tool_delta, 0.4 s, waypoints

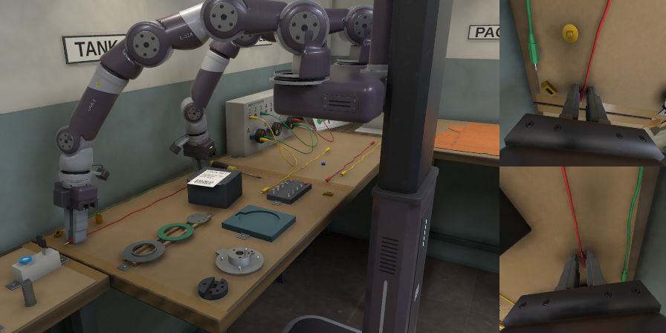R -155 454 1245, 8 98 15, -84 -1 54, 18. L -411 454 854, -9 99 -15, 84 0 -54, 17. Base. Camera 468, -1 32 95, 100 2 0

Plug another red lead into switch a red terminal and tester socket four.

R500500501500500501482 L499500503500500500483 B500500500
